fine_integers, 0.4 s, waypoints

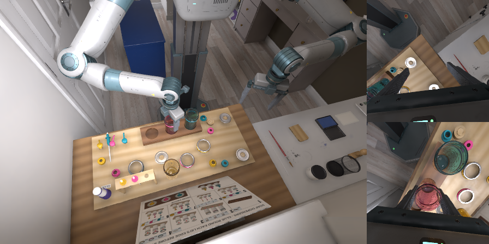R 437 -213 928, 0 0 -100, 91 42 0, 66. L 449 199 1020, 0 0 -100, 42 91 0, 128. Base. Camera 838 -274 1656, -47 15 -87, 20 98 5
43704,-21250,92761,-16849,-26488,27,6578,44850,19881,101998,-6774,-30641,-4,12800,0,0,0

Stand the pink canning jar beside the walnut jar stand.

43680,-21322,92483,-16849,-26487,53,8578,44915,19862,101964,-6773,-30635,5,12800,13,0,4
